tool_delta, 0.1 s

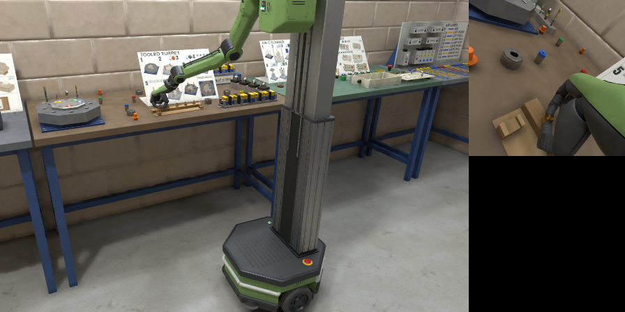R -372 596 1895, -4 100 2, -89 -5 45, 2, tips 17 34 106, 19 58 108, 7 44 70, -10 40 62. Base. Camera 1472, 1 41 91, 100 -3 0

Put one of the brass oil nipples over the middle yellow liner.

R500500484499499500498t502518490i503483489m500500497r500500497 B500500500
